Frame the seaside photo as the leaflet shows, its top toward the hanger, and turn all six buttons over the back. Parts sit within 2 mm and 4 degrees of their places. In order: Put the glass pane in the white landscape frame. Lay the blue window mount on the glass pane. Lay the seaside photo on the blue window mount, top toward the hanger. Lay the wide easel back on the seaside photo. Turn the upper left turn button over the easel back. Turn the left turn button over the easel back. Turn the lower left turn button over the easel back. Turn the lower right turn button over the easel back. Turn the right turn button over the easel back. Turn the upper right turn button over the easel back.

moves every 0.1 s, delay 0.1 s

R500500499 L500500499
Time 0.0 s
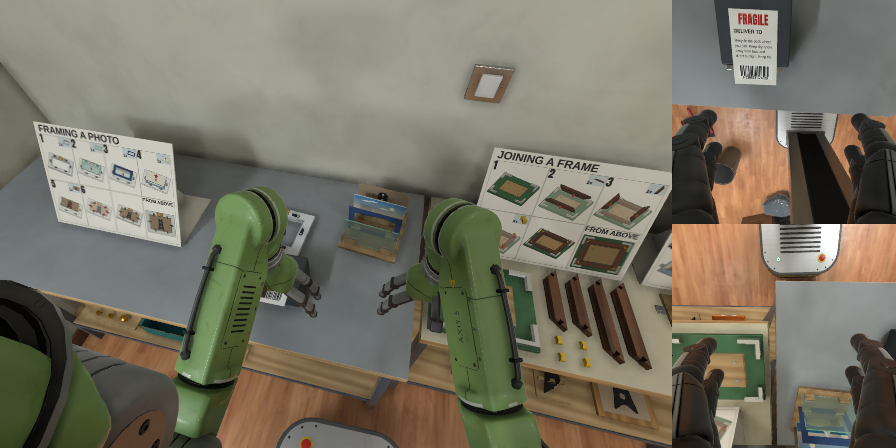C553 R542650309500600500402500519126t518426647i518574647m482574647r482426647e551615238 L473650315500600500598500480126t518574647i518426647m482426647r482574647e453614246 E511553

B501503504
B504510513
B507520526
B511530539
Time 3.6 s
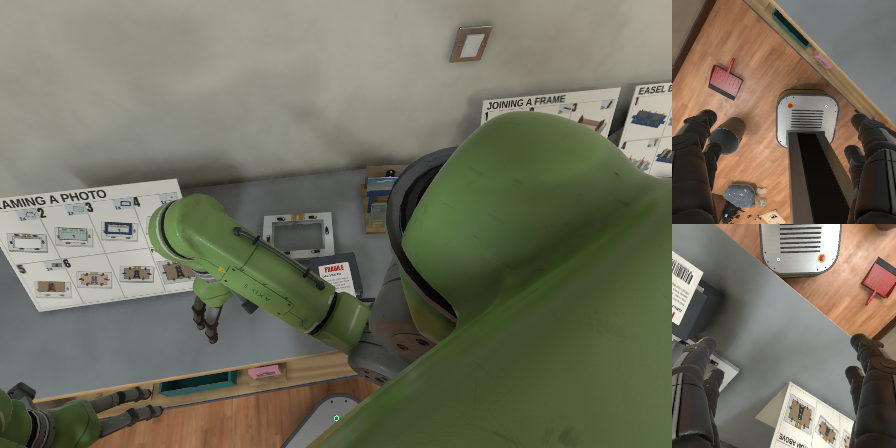C555 R454649307500600500433500426126t518426647i518574647m482574647r482426647e519614277 L413649251500600500568500574126t518574647i518426647m482426647r482574647e462614198 E452555

hold
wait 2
R499500508500502500500t500502500i500498500m500498500r500502500
R498501518500503500500t500508500i500492500m500492500r500508500
R496502529500505500500t500512500i500488500m500488500r500512500
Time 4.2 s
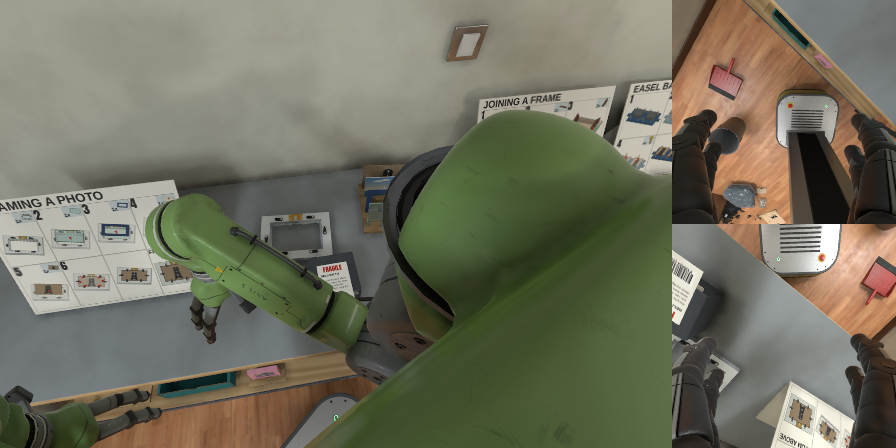C555 R453649307500600500433500426126t518426647i518574647m482574647r482426647e518614278 L413649250500600500567500574126t518574647i518426647m482426647r482574647e462614198 E452555

R495503538500507500500t500511500i500489500m500489500r500511500
R496503542501509500500t500508500i500489500m500489500r500511500
R500503543501510500500t500506500i500489500m500489500r500511500
R505503543501512501500t500505500i500489500m500489500r500511500
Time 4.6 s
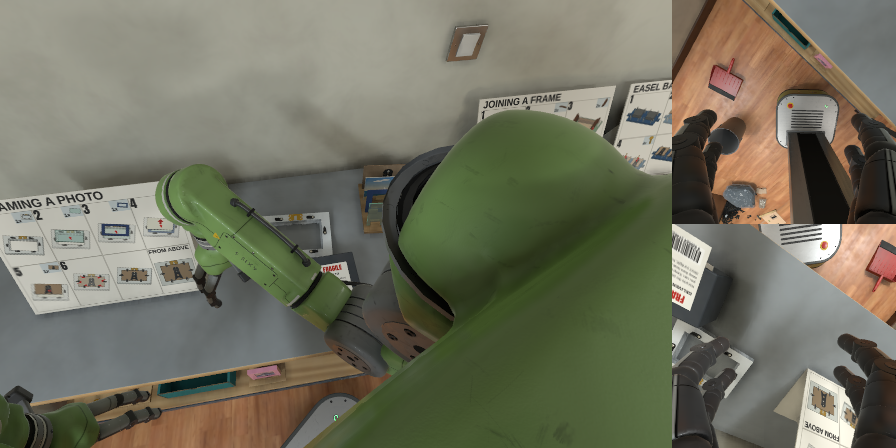C555 R451651323501600499425500434104t518440647i518560647m482560647r482440647e511615284 L413649250500600500567500574126t518574647i518426647m482426647r482574647e462614198 E452555

R510503542501514501500t500505500i500489500m500489500r500511500
R516503540501516500500t500507500i500489500m500489500r500511500e497499515
R522503538501518500500t500508500i500489500m500489500r500511500e501495513
R526503534501519500500t500509500i500489500m500489500r500511500e505499510
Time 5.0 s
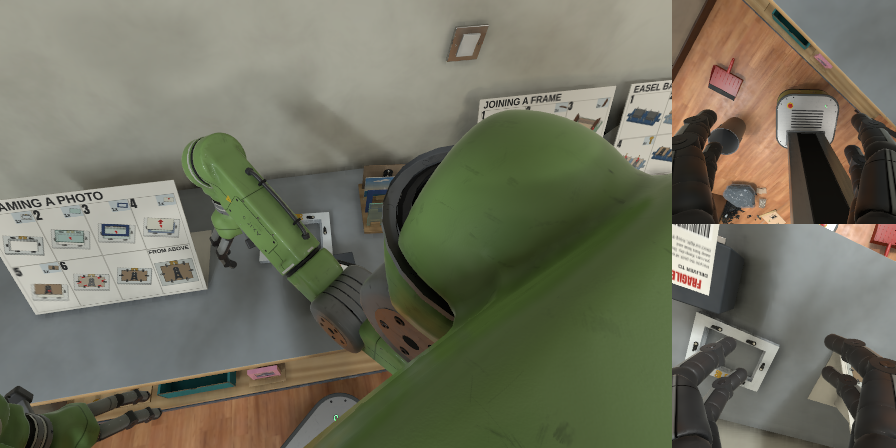C555 R455653342500600499413500451083t518447647i518546647m482546647r482454647e507615292 L413650250500600500567500574126t518574647i518426647m482426647r482574647e462614197 E452555

R530504530501520500500t500509500i500488500m500488500r500512500e506503509
R533504526501520500500t500509500i500488500m500488500r500512500e509501506
R534503523501520500500t500508500i500488500m500488500r500513500e509500504
R535503522501520499500t500511500i500487500m500487500r500513500e509502505
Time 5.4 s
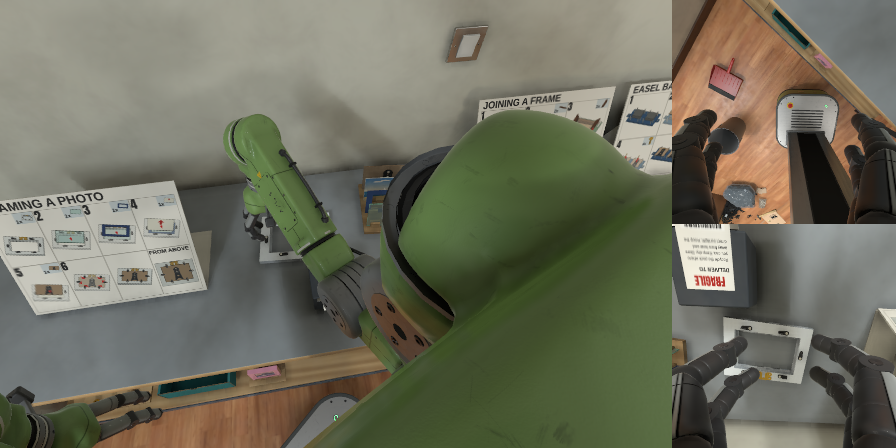C555 R468655356500600499402499479058t518458647i518533647m482533647r482467647e510615296 L413650250500600500567500574126t518574647i518426647m482426647r482574647e462614197 E452555

R535503521501520499500t500512499i500494499m500494499r500506499e508504507
R534503521501520499500t500513499i500494499m500494499r500505499e507503508
R533503520500519500500t500509500i500498500m500498500
R533503518500519500500t500506498i500486496m500486496r500514496
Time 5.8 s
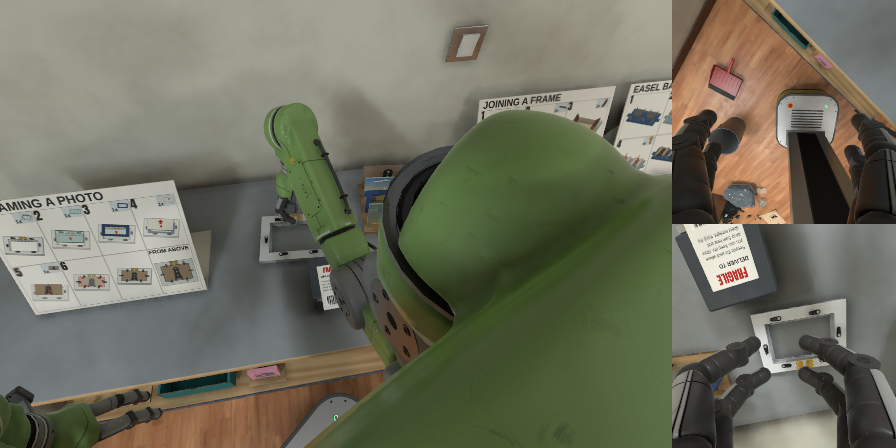C555 R483656366500600500400500510034t518472646i518522646m482522646r482478646e514616299 L413649250500600500567500574126t518574647i518426647m482426647r482574647e462614197 E452555

R533503516501520499500t500501500i500499500m500499500r500501500
R532503514501520499500t500502500i500498500m500498500r500501500
R530502513501520500500t500512497i500488495m500488495r500511496
R529502512500519500500t500500501i500503501m500503501r500497501
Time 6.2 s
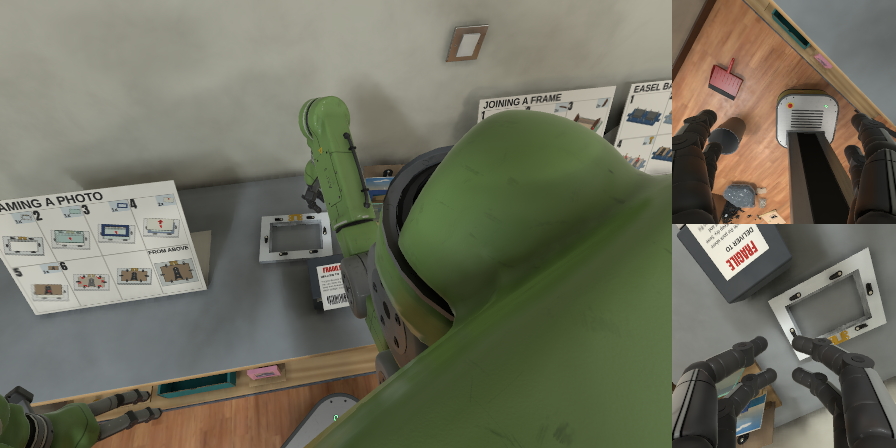C555 R497658373500600499408500539024t518477646i518517646m482517646r482483645e517618303 L413649250500600500567500574126t518574647i518426647m482426647r482574647e462614197 E452555

R529503511500519499500t500500501
R529503510501520499500
R528503509501520499500
R528503508500519500500
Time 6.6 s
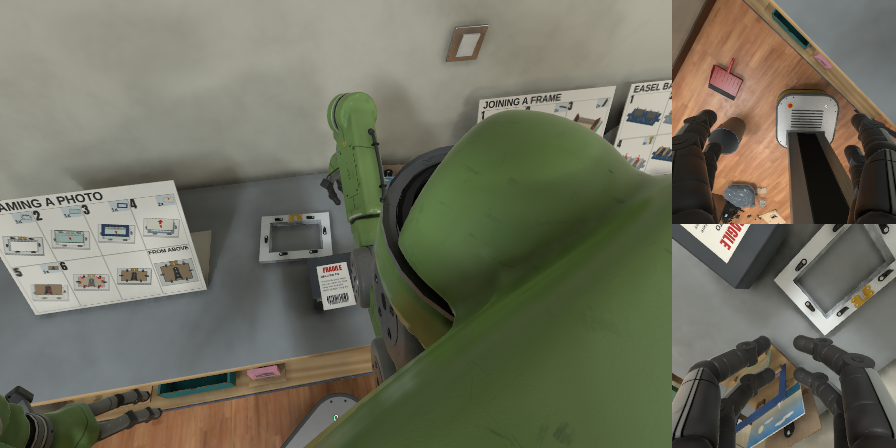C555 R509659378500600499422500562021t518480646i518517646m482517646r482483646e520619306 L413649250500600500567500574126t518574647i518426647m482426647r482574647e462614197 E452555

R527503507500519500500
R527502506501520499500
R526502506501520499500
R526502505500519500500
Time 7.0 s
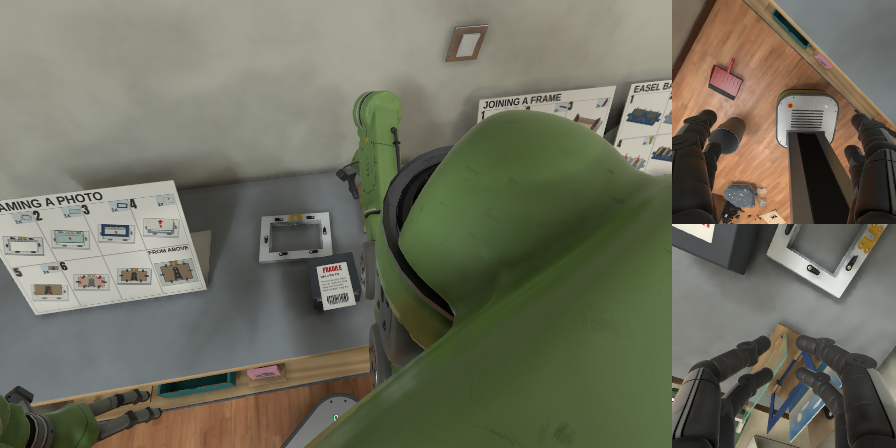C555 R522661383500600499447500585023t518480647i518519647m482519647r482480646e524621309 L413649250500600500567500574126t518574647i518426647m482426647r482574647e462614197 E452555

R527503505500519500500
R527503505501520499500
R526503505501519499500
R522502504500516500500
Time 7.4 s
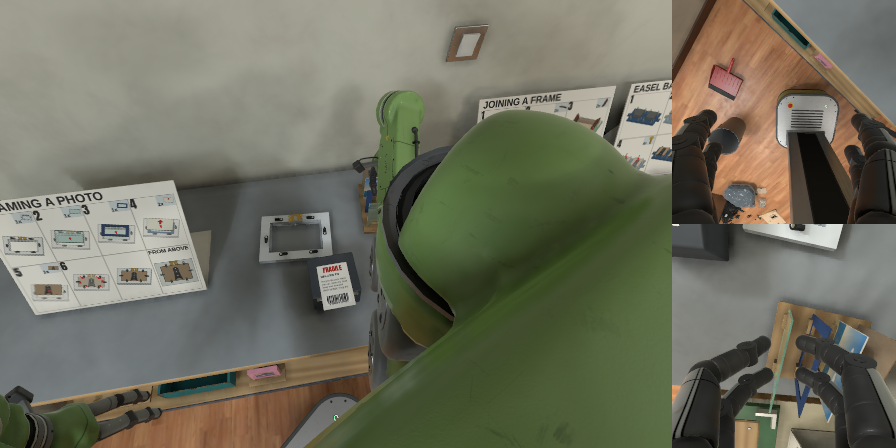C555 R534663385500600499475500597023t518480647i518519647m482519647r482480646e528623312 L413649250500600500567500574126t518574647i518426647m482426647r482574647e462614197 E452555

R517501503500513500500
R509500501501508500500
hold
R500499498
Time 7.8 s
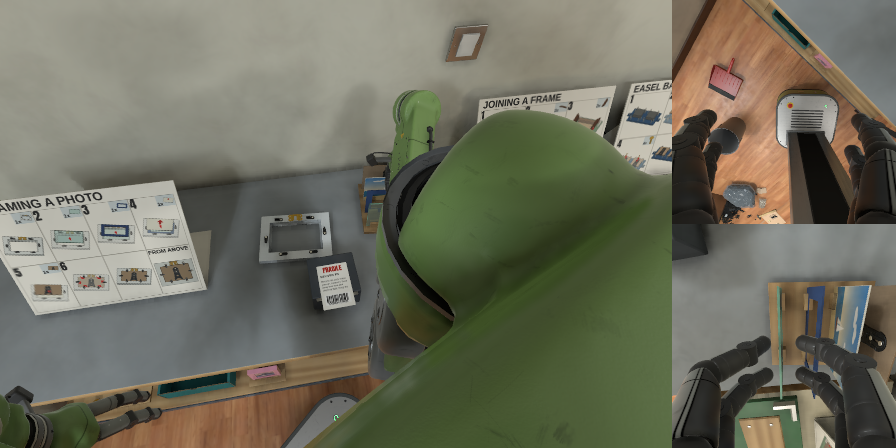C555 R541664387500600499494501600023t518480647i518519647m482519647r482480646e530623315 L413649250500600500567500574126t518574647i518426647m482426647r482574647e462614197 E452555

hold
hold
hold
R501498498
hold
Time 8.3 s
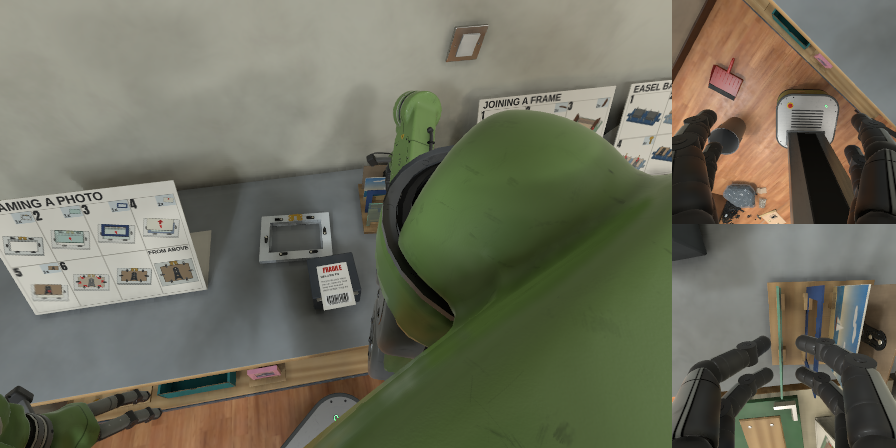C555 R542664387500600500495500600023t518480647i518519647m482519647r482480646e531624314 L413649250500600500567500574126t518574647i518426647m482426647r482574647e462614197 E452555

hold
hold
R501504496t500505500i500495500m500495500r500504500
R503510495
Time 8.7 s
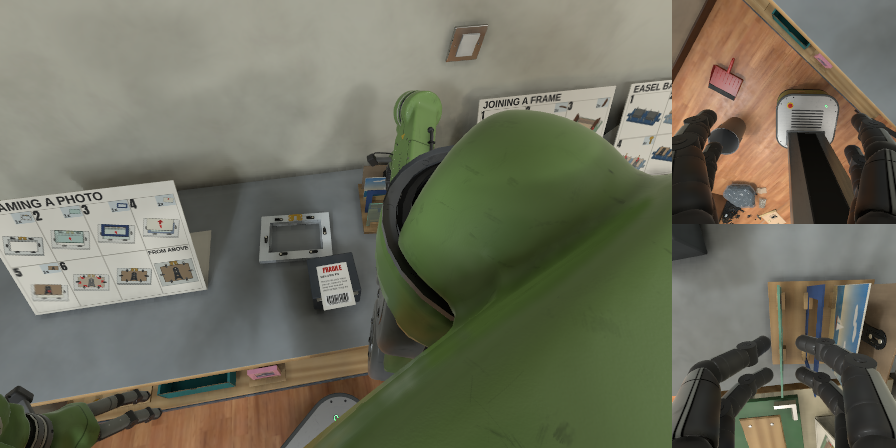C555 R542664387500600500495500600023t518480647i518519647m482519647r482480646e531623314 L413649250500600500567500574126t518574647i518426647m482426647r482574647e462614197 E452555

R503516496t500505500i500495500m500495500r500505500
R502519497t500505500i500495500m500495500r500505500
R501518498t500505500i500495500m500495500r500505500
R500514499t500505500i500495500m500495500r500505500
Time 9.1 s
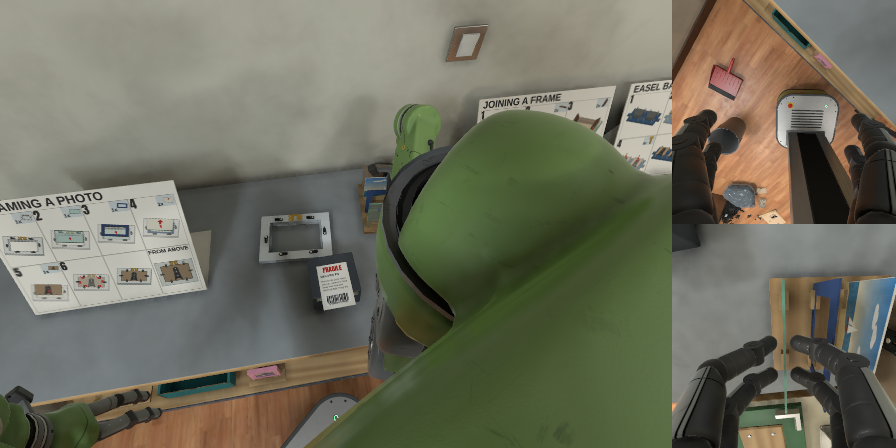C555 R543672386500600500495500600010t518487647i518513647m482513647r482486646e531627312 L413649250500600500567500574126t518574647i518426647m482426647r482574647e462614197 E452555

R500507499t500505500i500495500m500495500r500505500
Rt500505500i500495500m500495500r500505500
Rt500505500i500495500m500495500r500505500
Rt500500499i500499500m500499500r500505500
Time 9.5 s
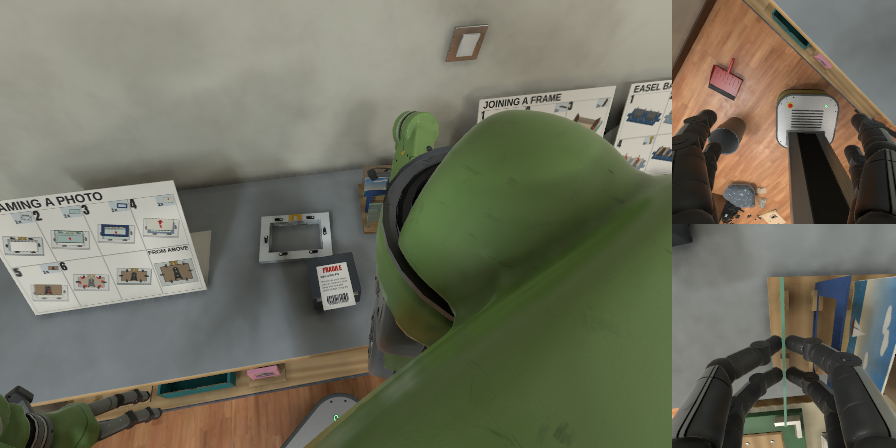C555 R543675386500600500495500600000t518492647i518509647m482508647r482491647e531629312 L413649250500600500567500574126t518574647i518426647m482426647r482574647e462614197 E452555

R500497498t500503498i500495497m500495497r500504498
R500491499t500507497i500489495m500489495r500508496
R498483499t500510496i500485493m500485493r500512494
R490474497499500499500r500512494
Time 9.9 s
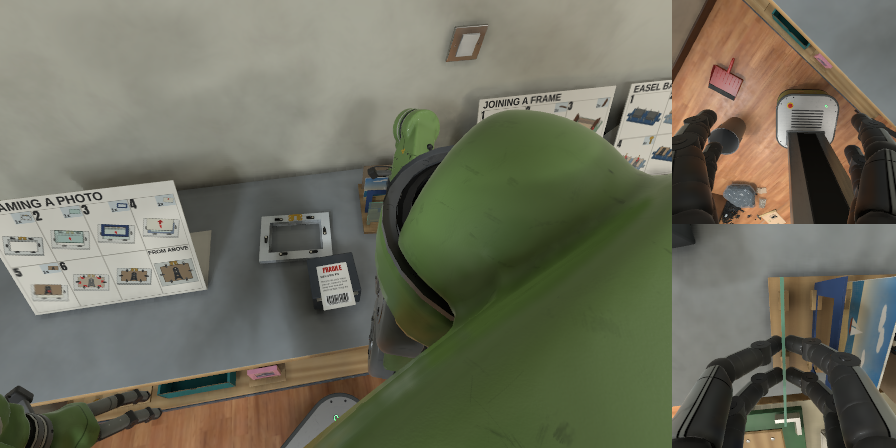C555 R543672386500600500495500600000t518493647i518507647m482507647r482493647e531629312 L413649250500600500567500574126t518574647i518426647m482426647r482574647e462614197 E452555

R479470494i500487494m500487494
R465481490498500499500m500488494
R453495487497500499500
R448501486497500499500
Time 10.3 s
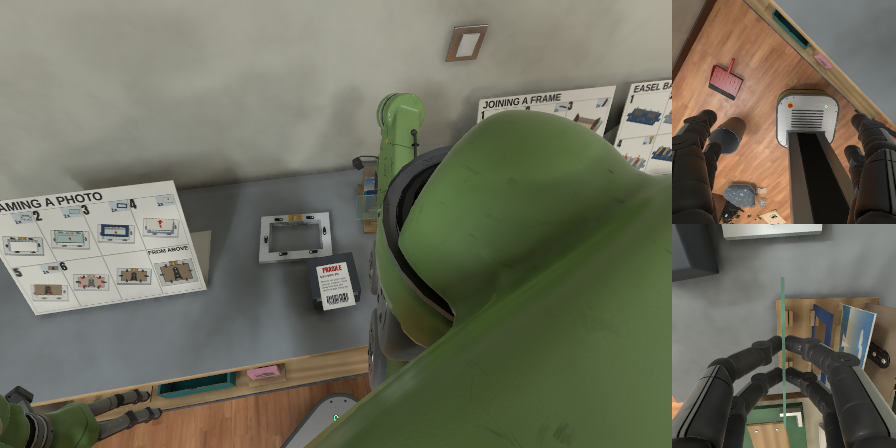C555 R531664383501600498495502600000t518493647i518507647m482507646r482493646e527624312 L413649250500600500567500574126t518574647i518426647m482426647r482574647e462614197 E452555

R448502487497499499500
R448503486497499499500
R448502486497500500500
R448502486497500500500
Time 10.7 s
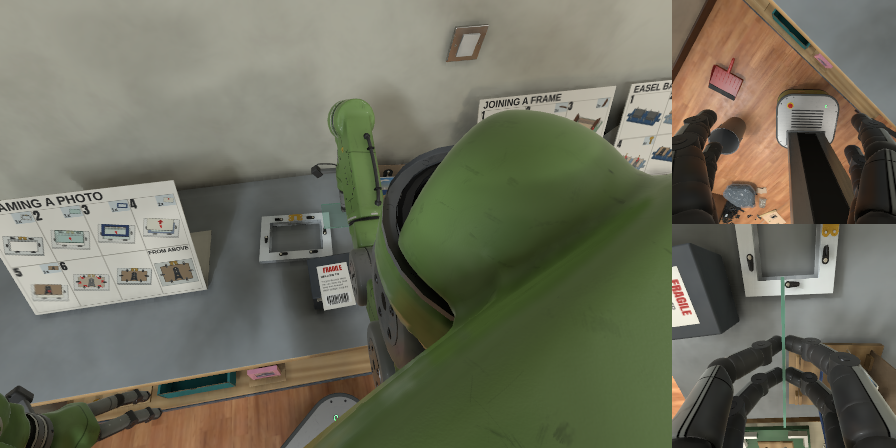C555 R508665377504600494494506600000t518493647i518507647m482507646r482493646e519625309 L413649250500600500567500574126t518574647i518426647m482426647r482574647e462614197 E452555

R449501487498500499500
R449501487498499499500
R450502486497499500500
R456504488497500500500
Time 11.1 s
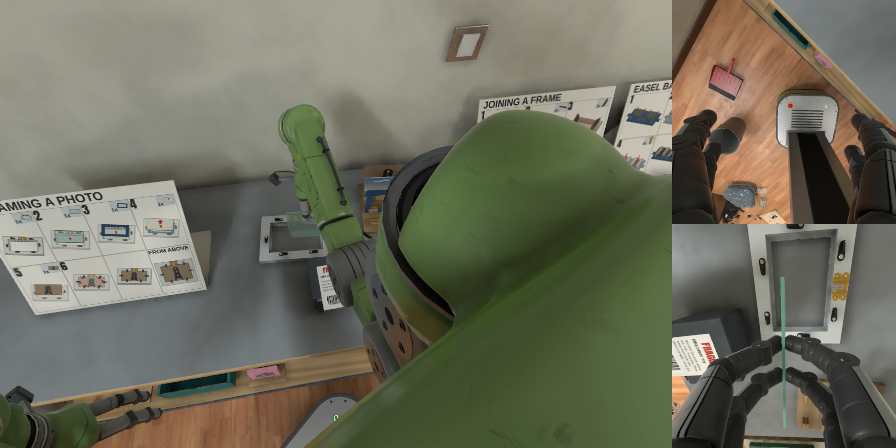C555 R485666372506599490493510599000t518493647i518507647m482507646r482493646e511624309 L413649250500600500567500574126t518574647i518426647m482426647r482574647e462614197 E452555

R466506491496500500500
R480509495494500500500
R493511498493500500500
R500507499495500501500
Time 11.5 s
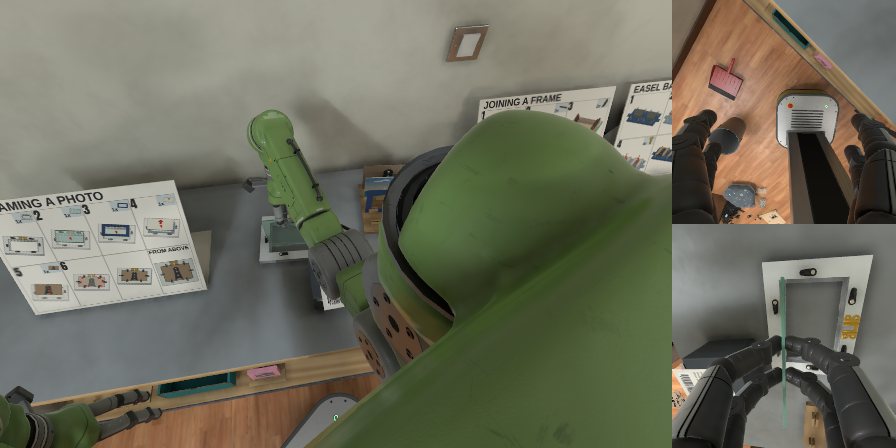C555 R472670369507598482494518598000t518493647i518507647m482507646r482493646e504622313 L413649250500600500567500574126t518574647i518426647m482426647r482574647e463614197 E452555

hold
hold
hold
R501502499
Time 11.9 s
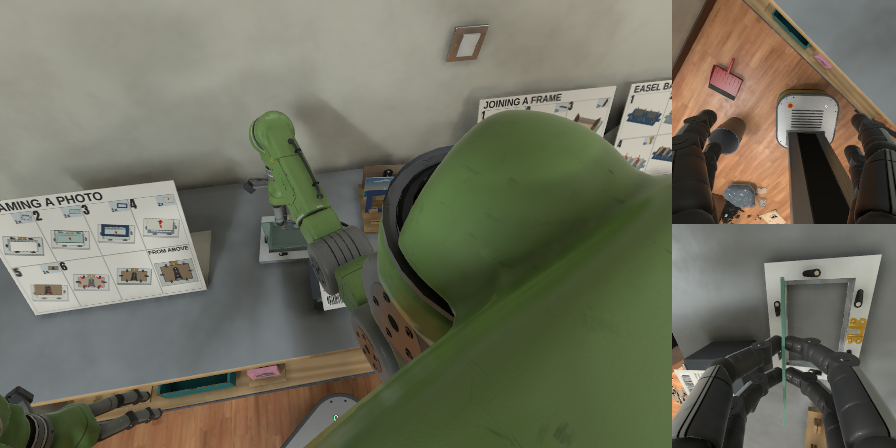C555 R472671369506598479493521597000t518493647i518507647m482507646r482493646e504622314 L413649250500600500567500574126t518574647i518426647m482426647r482574647e462614197 E452555

R501506500499499501500
R501507500e500501502
R500505500e500499501
R499503499e499499501
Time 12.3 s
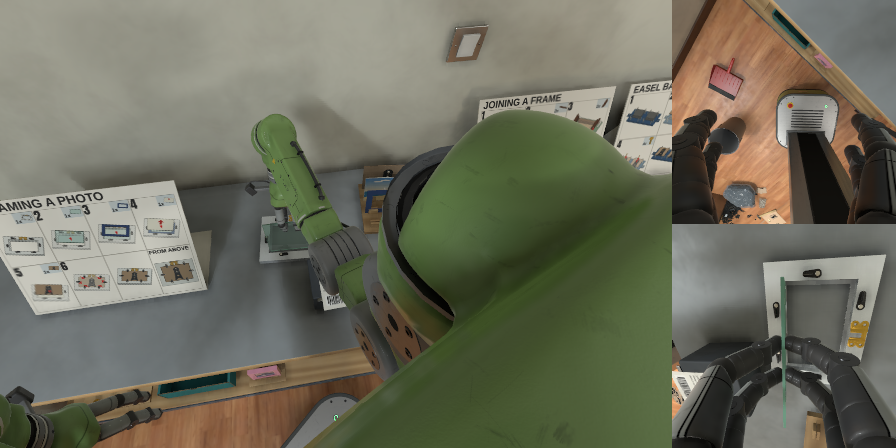C555 R472674369506597478492522597000t518493647i518507647m482507646r482493646e504623315 L413650250500600500567500574126t518574647i518426647m482426647r482574647e462614197 E452555

R498501498e499499501
R498500498500500502500e500499500
R500500498500500503500e502500499
R502501498500500503500e504501498 Le500501501
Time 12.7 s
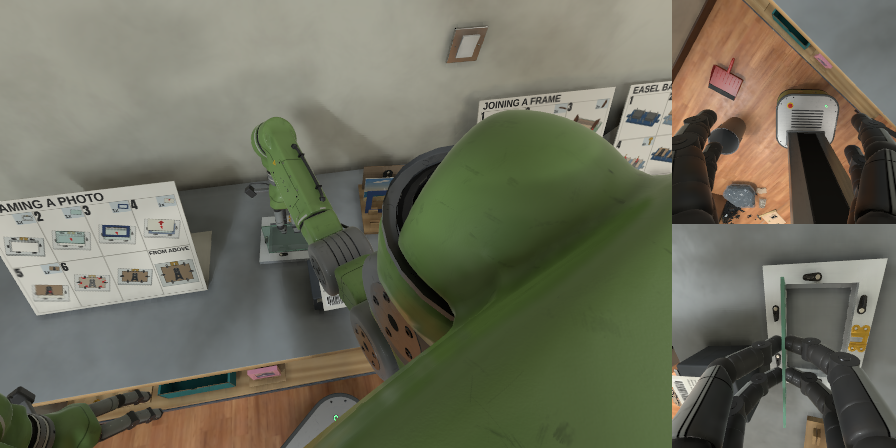C555 R472676369504597478492522597000t518493647i518507647m482507646r482493646e504623315 L413650250500600500567500574126t518574647i518426647m482426647r482574647e462615197 E452555

R503503496500500503500
R503503496
R502503497500500501500
R501501498
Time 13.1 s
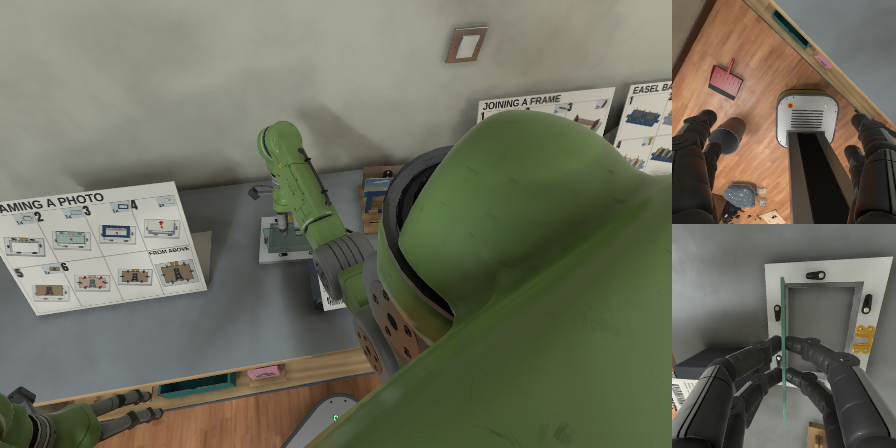C555 R472677368501597478491522597000t518493647i518507647m482507646r482493646e506625313 L413650250500600500567500574126t518574647i518426647m482426647r482574647e462615197 E452555

hold
hold
hold
R500500502501501499500t500505498i500493497m500494498r500506497
R500500504t500499500i500499500m500499500r500501500
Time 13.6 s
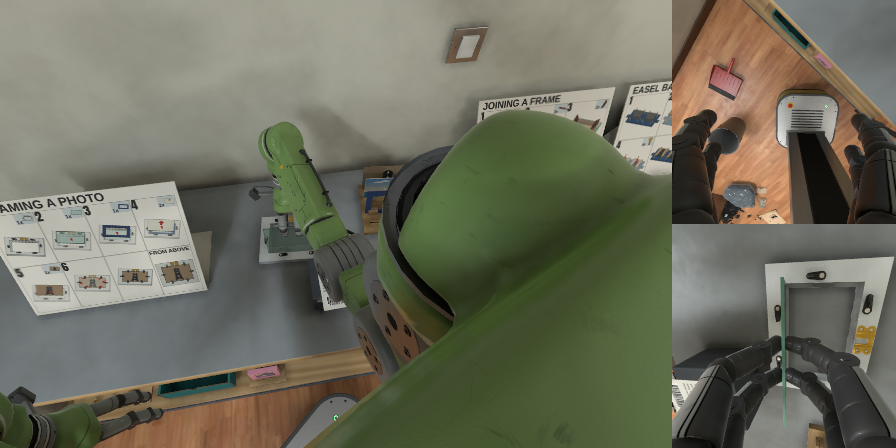C555 R472678368501598478491522597000t518494646i518507646m482507646r482493646e506625313 L413650250500600500567500574126t518574647i518426647m482426647r482574647e462615197 E452555

R499501507501501499500i500501500m500501500r500499500
R499503509t500498500i500502500m500501500r500498500
R499505512t500498500i500502500m500502500r500498500
R500506513t500497500i500503500m500502500r500497500
